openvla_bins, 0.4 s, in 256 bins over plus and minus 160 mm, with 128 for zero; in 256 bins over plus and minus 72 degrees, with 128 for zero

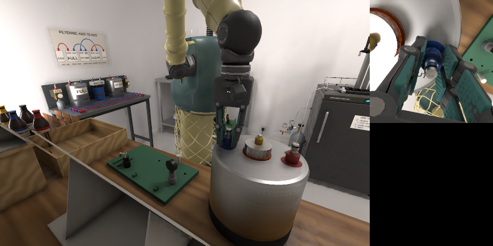R 112 33 430, 1 93 37, -91 -15 40, 23. Camera 1219, -1 -93 -38

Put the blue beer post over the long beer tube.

129 128 128 129 201 157 28
